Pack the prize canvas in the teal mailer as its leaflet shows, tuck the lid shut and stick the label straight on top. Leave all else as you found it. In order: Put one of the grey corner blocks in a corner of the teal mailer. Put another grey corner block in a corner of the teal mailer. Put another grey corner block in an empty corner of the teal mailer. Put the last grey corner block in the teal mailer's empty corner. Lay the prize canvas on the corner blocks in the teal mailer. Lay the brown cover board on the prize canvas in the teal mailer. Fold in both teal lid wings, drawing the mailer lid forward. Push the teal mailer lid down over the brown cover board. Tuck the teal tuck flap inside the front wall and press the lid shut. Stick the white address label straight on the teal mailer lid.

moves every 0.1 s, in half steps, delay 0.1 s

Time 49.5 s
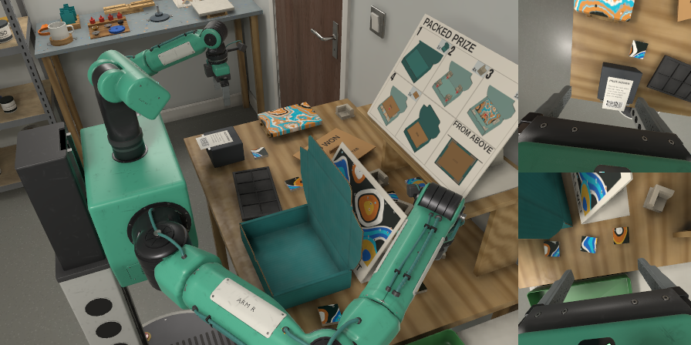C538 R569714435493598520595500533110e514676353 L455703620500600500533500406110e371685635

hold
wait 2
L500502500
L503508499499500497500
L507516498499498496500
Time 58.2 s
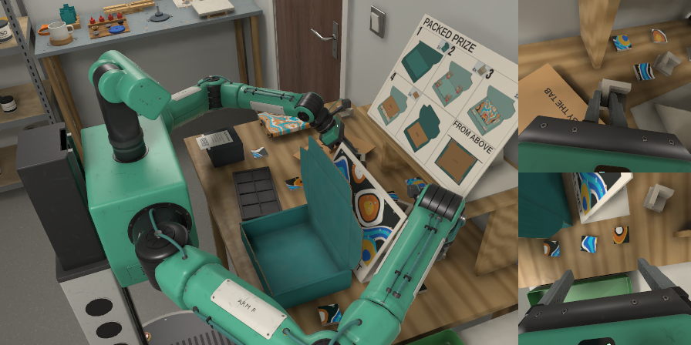C538 R569714435493598521595500533110e514676353 L555731570562576480481489402015e440699629

L392418504484516522500
L392418499484514522500e446460525
L393416491486514521500e452460521
L394416481489512519500e460464515
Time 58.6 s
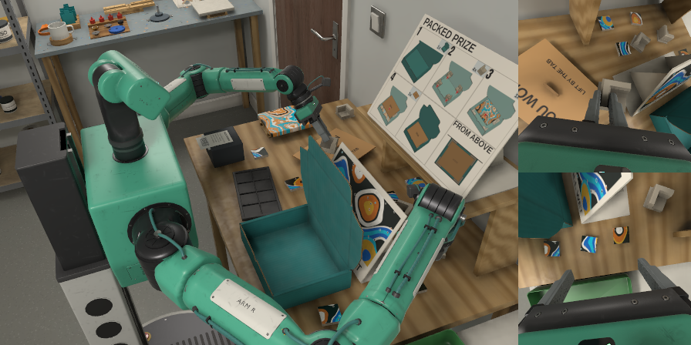C538 R569714435493598521595500533110e514676353 L533714571547581464474474407015e427691635

L400418466494508517500e473466511
L404420453496506516500e490466505
L414424437502504513500e514464497
Re503492503 L422428423507500509500e531458492
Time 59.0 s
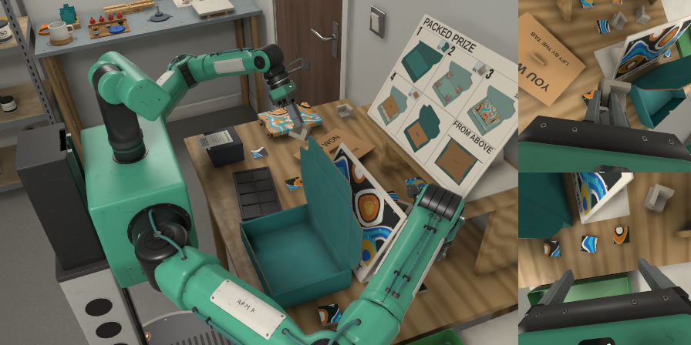C538 R569714435493598520595500533110e514677353 L515699564537583459472468410015e423686636

L435436410511496504500e556450482
L445442399516494502500e578440473
L458450393519492500500
L464456387520488497500
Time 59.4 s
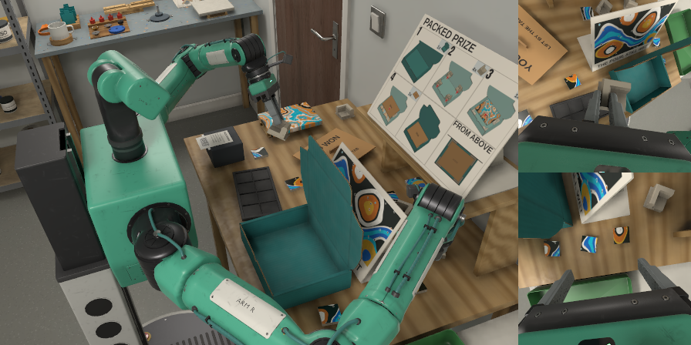C538 R569714435493598520595500533110e514676353 L501686546535588467475474407015e433675633

L469466385521486495500
L474476382522484493500
L483496389520480490500
L491516397519476488500
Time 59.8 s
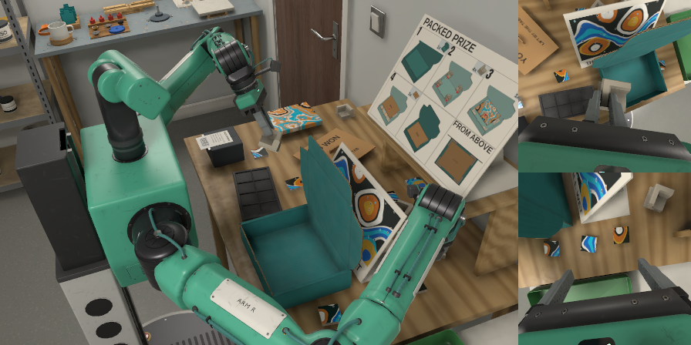C538 R569714435493598520595500533110e514676353 L494678518541590487486492401015e463650610

L503544420514472486500
L516570444507472486500
L528596470504472484500e551510435
L536610490500472483500
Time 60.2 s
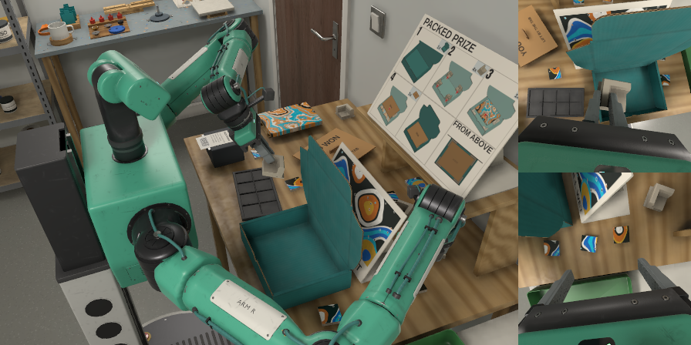C538 R569714435493598521595500533110e514676353 L497690502550586505506503400015e477644590

L539618499499472480500
L537614503500474481500
L532600505501478485500
L527580508500482489500
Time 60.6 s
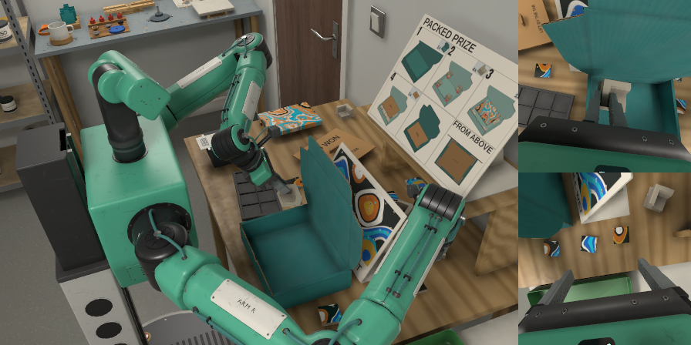C538 R569714435493598521595500533110e514676353 L505714502559579517526502404015e486655581

L517558512498488493500e513536494
L508542513
L501520509
L499506504
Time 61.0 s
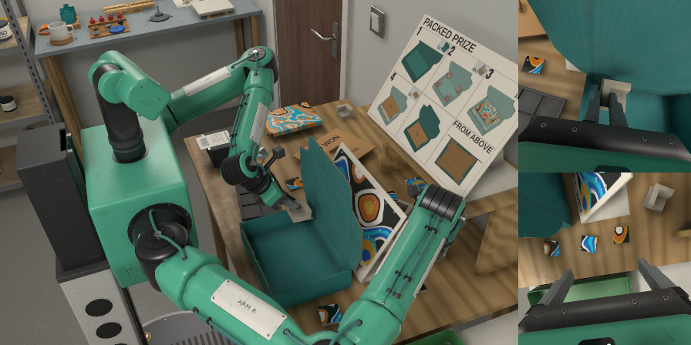C538 R569714435493598521595500533110e514676353 L509726504560577521533500406015e488661581

hold
hold
L502526505501500498500
L507552509
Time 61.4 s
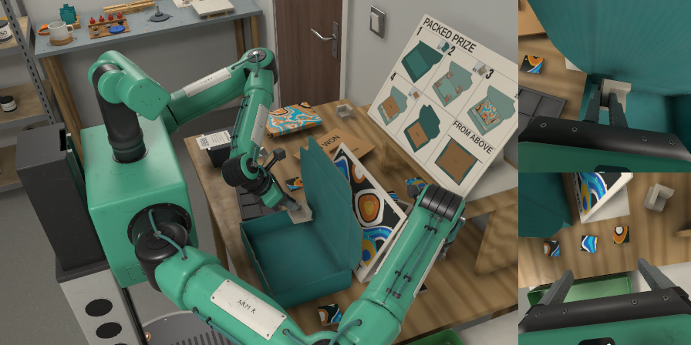C538 R569714435493598521595500533110e514676353 L509726504561577521533500406015e488661581

L507564509
L506562506e507536498
L501558504e506534494
L497546501e506528496
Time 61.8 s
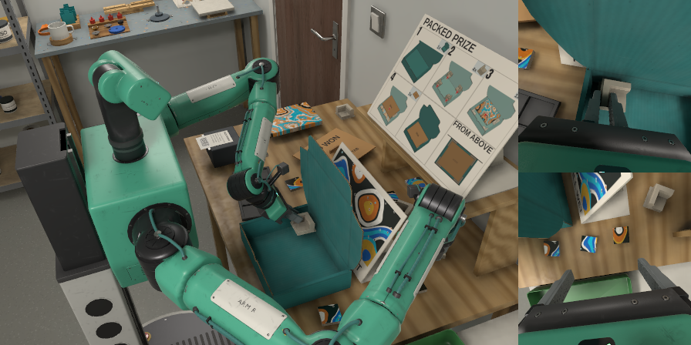C538 R569714435493598521595500533110e514676353 L511742506561576522533500406015e490670580

L496526501
L497508501
hold
hold
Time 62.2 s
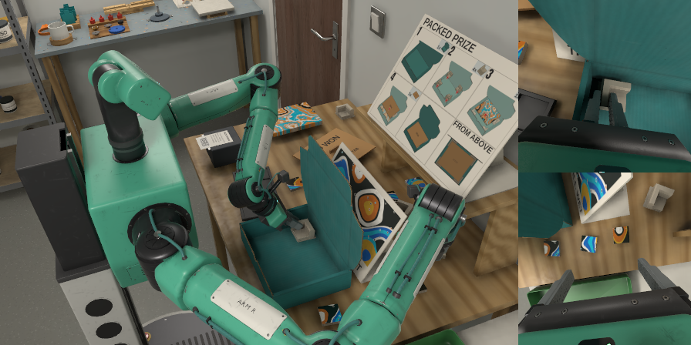C538 R569714435493598521595500533110e514676353 L511745506561576521533500406015e491672580

L497498501500500500510
L497498501500500500508
hold
hold
L500494500
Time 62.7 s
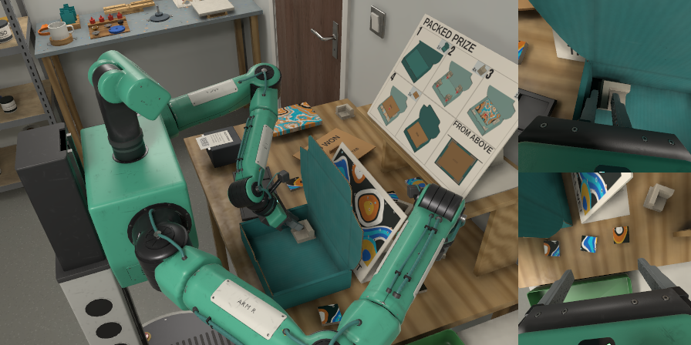C538 R569714435493598521595500533110e514676353 L511745506561576521533500406023e491672580

L502476501
L504460501
L505464491
L506476477
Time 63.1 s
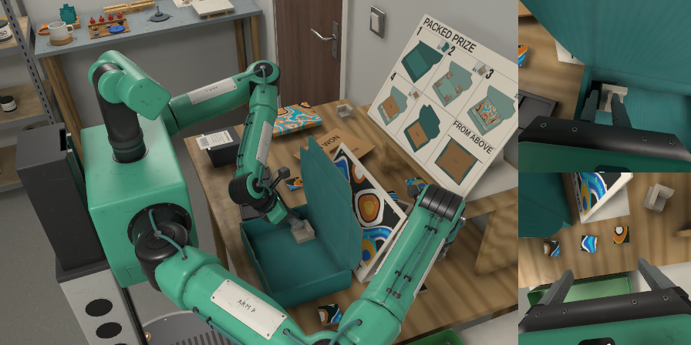C538 R569714435493598521595500533110e514676353 L512741506561576521533500406023e490670580

L508494465e514498467
L509508463e516506461
L506528477e513518475
L502540494
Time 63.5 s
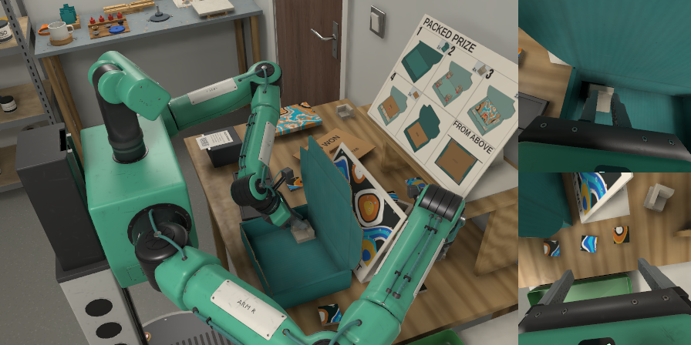C538 R569714435493598521595500533110e514676353 L515740498561576522533500406023e493670573

L503530514
L506510525
L506500530
L505498527
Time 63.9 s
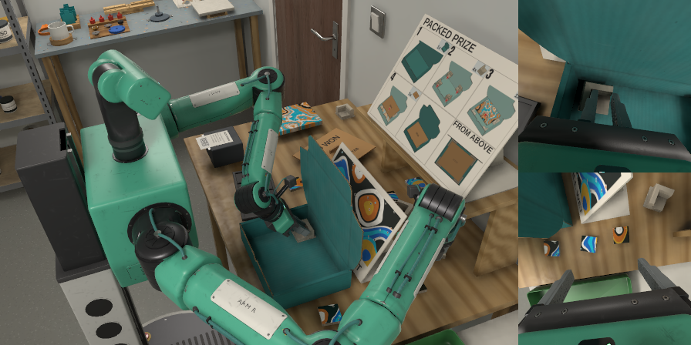C538 R569714435493598521595500533110e514676353 L516745501561576521533500406023e492673577

L502498518
L500496506
L493480491
L489462483e503476486
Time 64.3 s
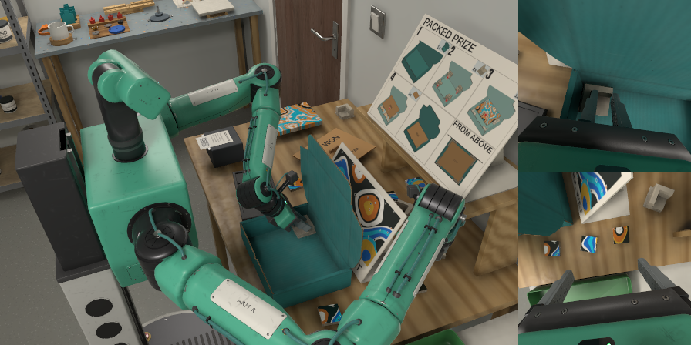C538 R569714435493598521595500533110e514676353 L517745504561576521533500406023e491672579

L490450486e500466489
L492448497499502502500
L488454515498510506500
L480462533499518515500
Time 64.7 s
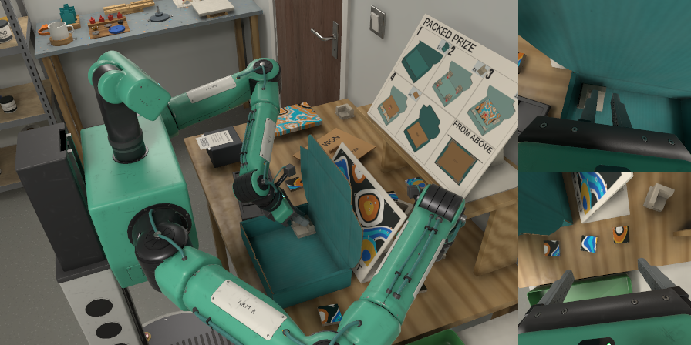C538 R569714435493598521595500533110e514676353 L515735502560577520531500405023e489665581

L466464554499534527500
L456462569499548538500
L456460586502558541500
L464462593506562536500
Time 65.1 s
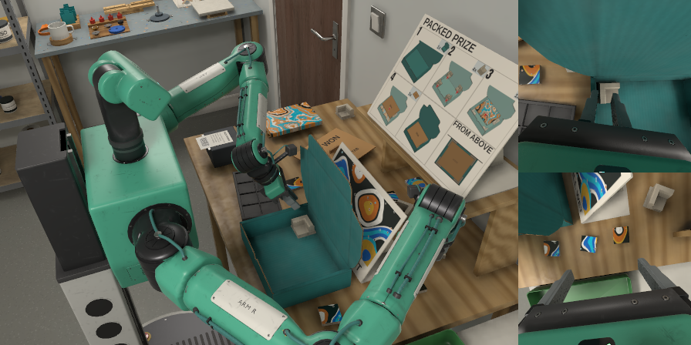C538 R569714435493598521595500533110e514676353 L508727514546589505503504400023e471659605

L489472594503564520500e381502606
L517482595500564506500
L544492595490562492500
L563502591483558481500
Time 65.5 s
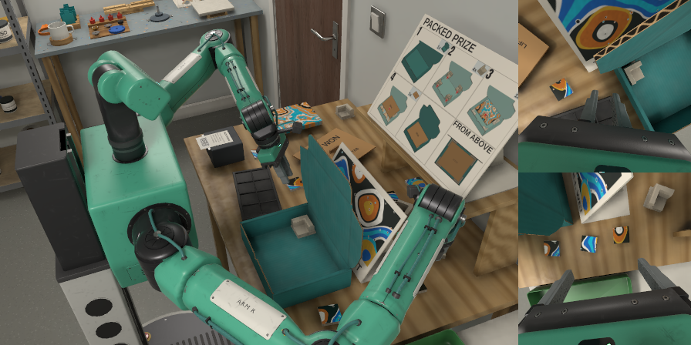C538 R569714435493598521595500533110e514676353 L507722531533594490463504407023e452661622

L577512587477552475500
L581520581474546472500e430562534
L584526573472538473500
L584530567470532472500
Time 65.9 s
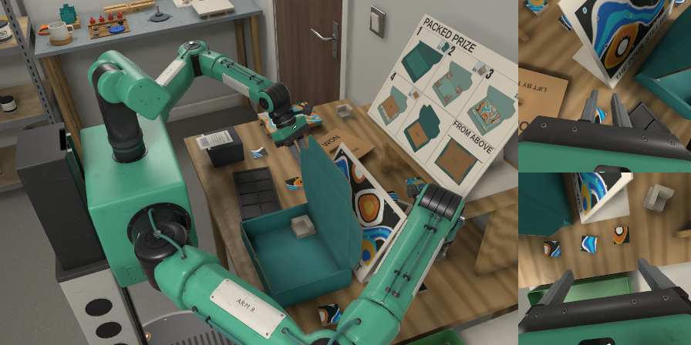C538 R569714435493598521595500533110e514676353 L522724550539584462431499428023e432674633

L583534564469528474500
L578534562470524476500
L559528555476518483500
L539522546483512488500
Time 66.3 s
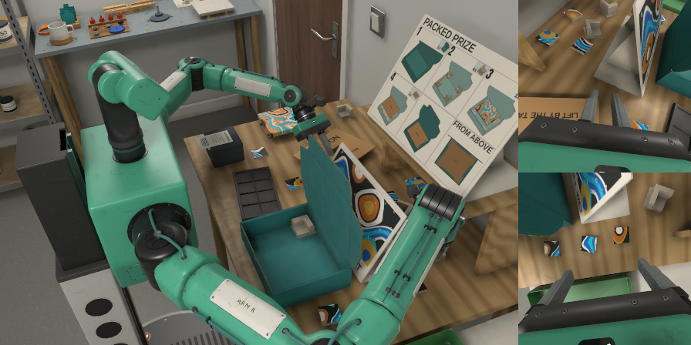C538 R569714435493598520595500533110e514676353 L541732566542563435416499445023e431693633

L524514528e516524491
L514510509497502497500e515508493
L507504498
L501502498
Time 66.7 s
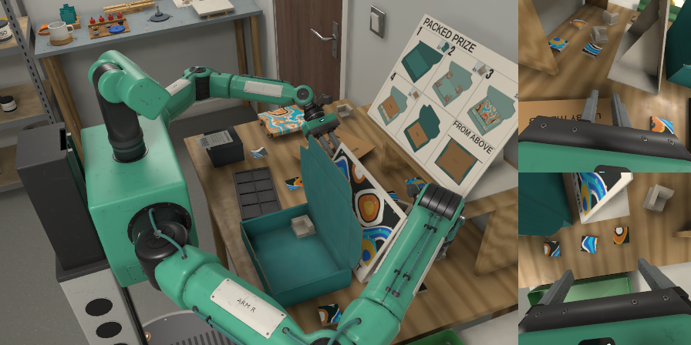C538 R569714435493598520595500533110e514676353 L546735572542558430414500449023e433696632

hold
hold
L511502481500500500523
L526506458
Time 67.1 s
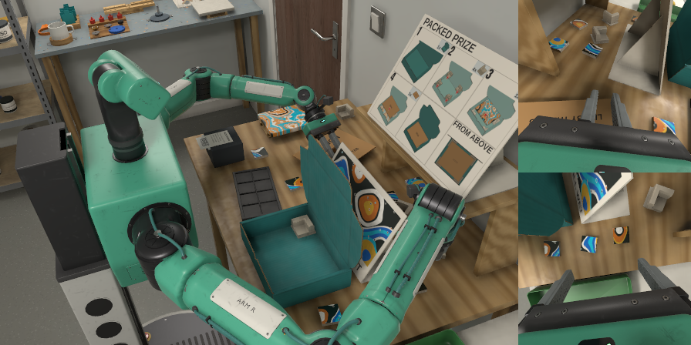C538 R569714435493598520595500533110e514676353 L547736570542558430414500449031e434696632

L540510436
L548512426e567508467
L549512422499502497500e571508462
L550508427497502497500e568512459
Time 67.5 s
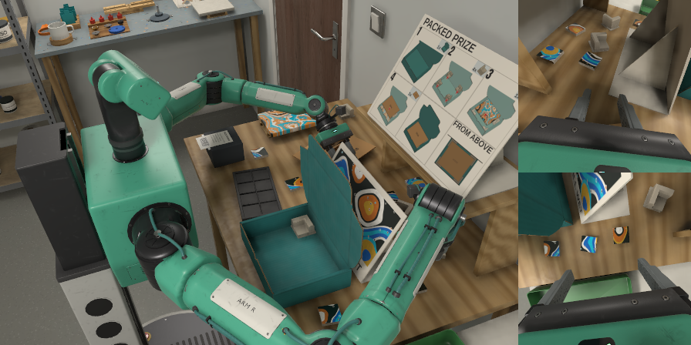C538 R569714435493598520595500533110e514676353 L556738558541558429414500449046e444698627

L545508433497502497500e562516459
L547508434e559518455
L546510438497498497500e556512456
L543508445497496497500e547512459
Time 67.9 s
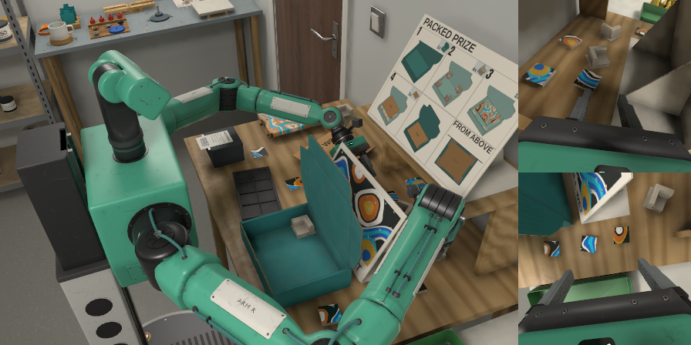C538 R569714435493598520595500533110e514676353 L568741542542555428413500450046e460701617

L536506453497494497500e538512465
L529504462
L516502478
hold
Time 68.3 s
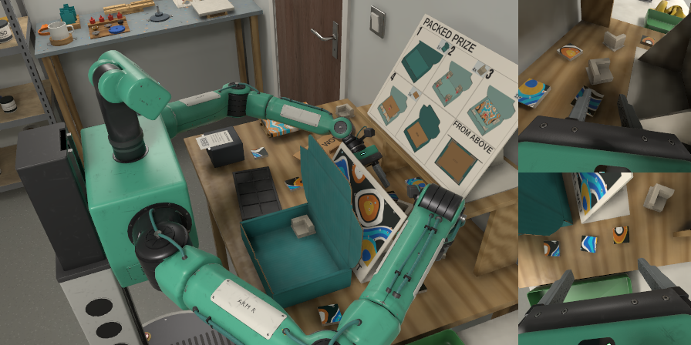C538 R569714435493598521595500533110e514676353 L575742533544554428414501448046e466702611

L497498501
hold
L501498498500498500500
L514502486501496503500
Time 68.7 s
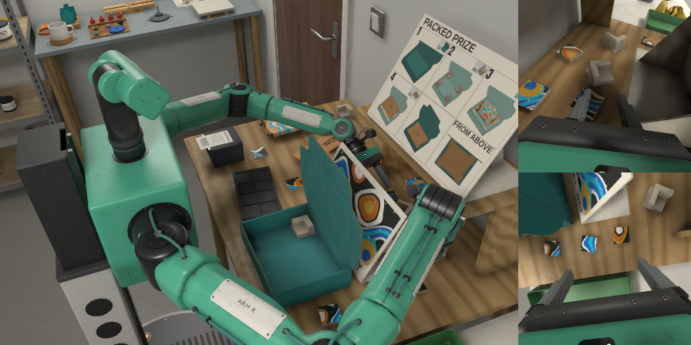C538 R569714435493598521595500533110e514676353 L575742533544554428415501448046e466702611

L528506470503494503500
L535510462505492504500
L537508462505492504500
L532506469505494504500e538486459
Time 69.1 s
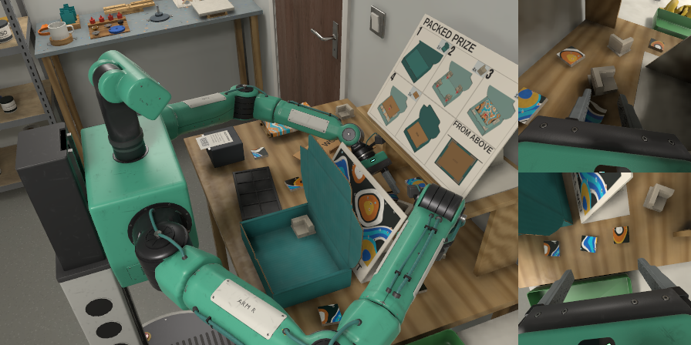C538 R569714435493598521595500533110e514676353 L581744527546556431417500444046e472701606

L529508472e536490458
L528506476504498501500e532498458
L527506478504498501500
L515502488
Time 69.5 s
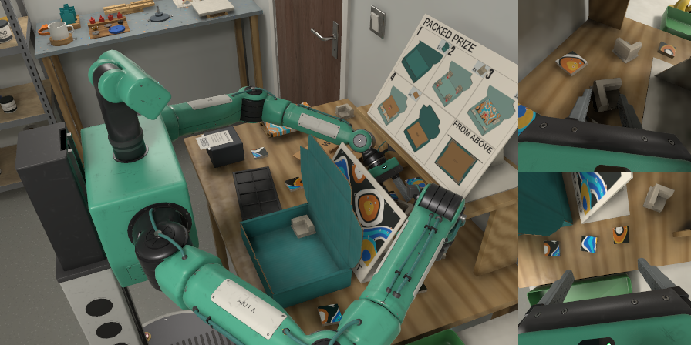C538 R569714435493598521595500533110e514676353 L588746521546559434418499442046e479699597

L503500497503500499500
hold
hold
L496498501500500500460
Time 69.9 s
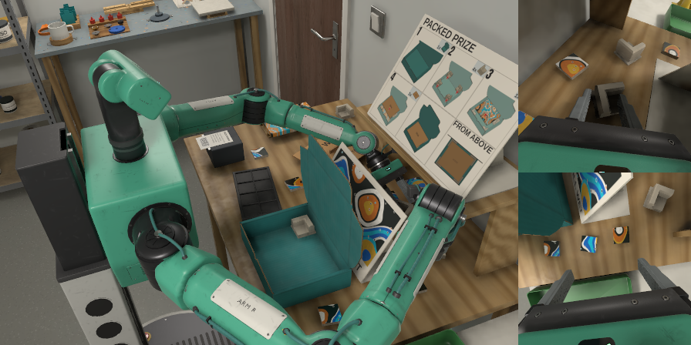C538 R569714435493598521595500533110e514676353 L590747520546560435418500442046e481699595

L497498501500500500460
L497498501500500500460
L498498499500500500480
L496496501498500499500
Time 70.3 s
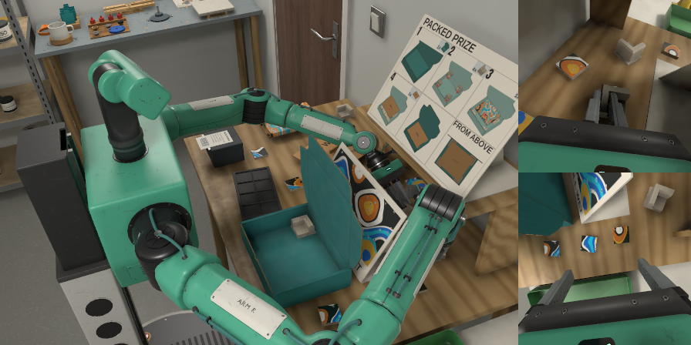C538 R569714435493598521595500533110e514676353 L590747520546560435418500442015e481699595

L492482504493500495500
L488468510488500491500
L475472523489502494500
L461484533493504495500
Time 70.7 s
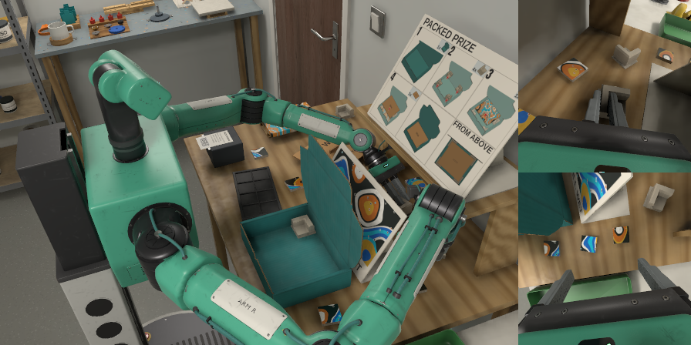C538 R569714435493598521595500533110e514676353 L587742522548555431418500443015e477701599

L451494542496504499500e463508544
L447496547498506499500e458504546
L445494552500508500500e456500546
L444492556502508501500
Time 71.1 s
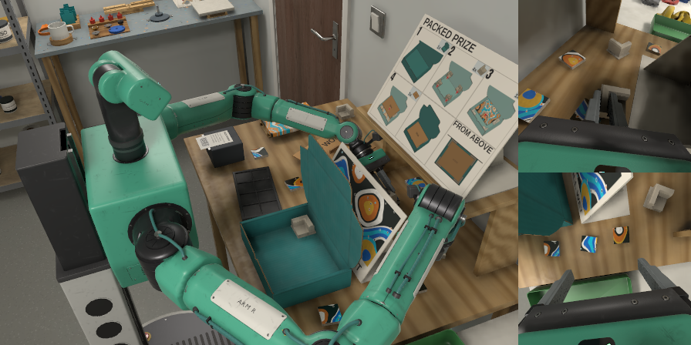C538 R569714435493598521595500533110e514676353 L578742530546553429416500445015e470702607

L441488564504508501500
L439486569505506504500
L439484576503504503500e443488545
L444482573501502503500e445484542
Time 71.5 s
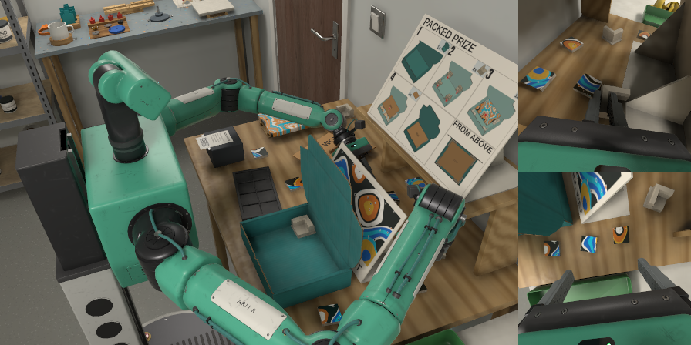C538 R569714435493598521595500533110e514676353 L564739546542556429414500449015e455699620

L452484563502502501500e452488534
L461486550502502501500e461494524
L469482544
L472474543
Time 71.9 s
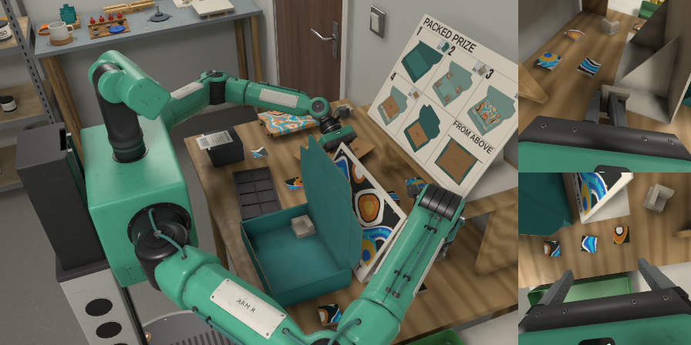C538 R569714435493598521595500533110e514676353 L556736558541557429414500450015e445697627

L468464542
L462458535502500501500
L444462520503502503500
L420470503506504506500e449470524
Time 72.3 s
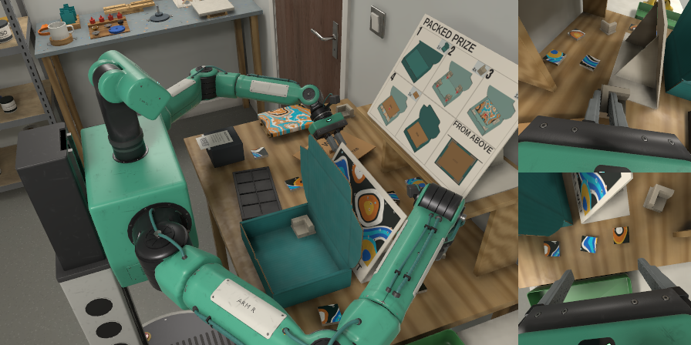C538 R569714435493598521595500533110e514676353 L547729565541558430413500450015e436693631

L394478487508506507500e435470526
L380484474510506508500e430474524
L375490457509508510500e436476519
L381490442507512509500e451482512
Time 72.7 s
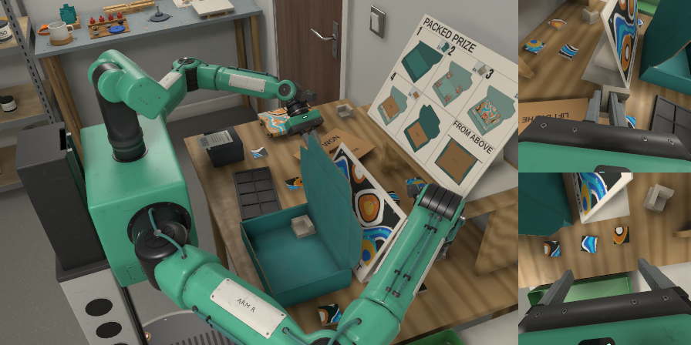C538 R569714435493598520595500533110e514676353 L524725559535565432412498453015e421687637

L393486425505516508500e477484504
L405484410506516506500e500486500
L420484397505518504500e527488495
L430482388501520503500e546492491
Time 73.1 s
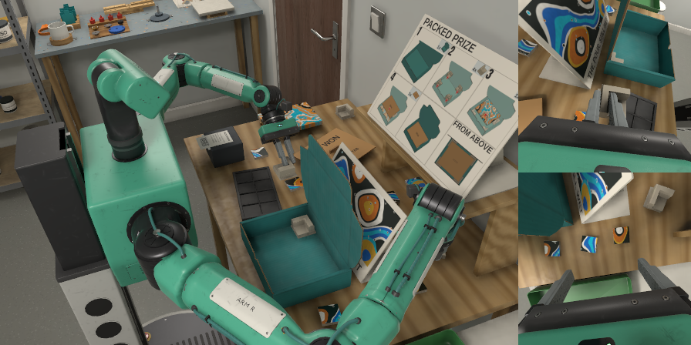C538 R569714435493598520595500533110e514676353 L505723544525569432408496462015e417684638

L440480383499520502500e567486484
L446480378499518502500e585484477
L459484377500516500500
L471488375498514499500
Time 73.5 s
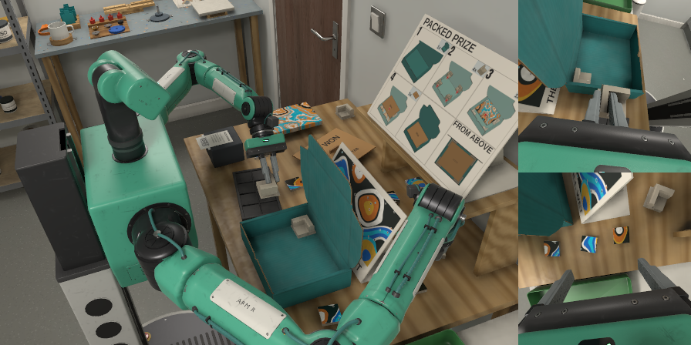C538 R569714435493598520595500533110e514676353 L493719515514570430403495476015e436681632

L487494372496510499500
L503500374495504496500e621488429
L526508375493498495500e619494418
Re503502503 L545514382491492495500e608504414
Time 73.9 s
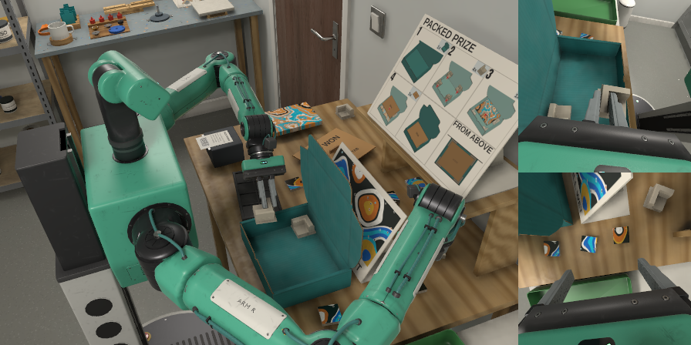C538 R569714435493598520595500533110e514676353 L494719488512567427402496480015e462678617

L562520388489488494500
L570522400490484492500
L568518412492484493500
L556516427494486494500
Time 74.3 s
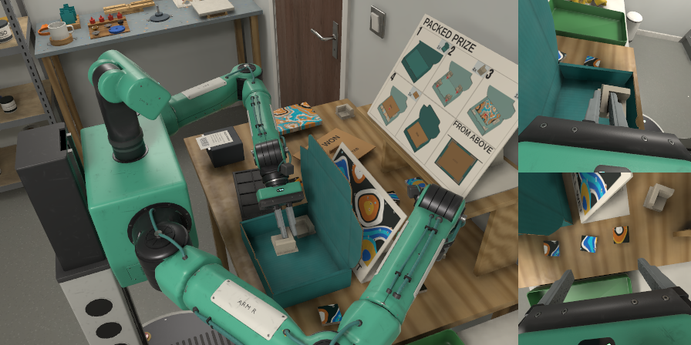C538 R569714435493598521595500533110e514676353 L508724466521562425404498471015e480684598

L540516455495490496500
L525516479497494497500
L510512495
L502504501
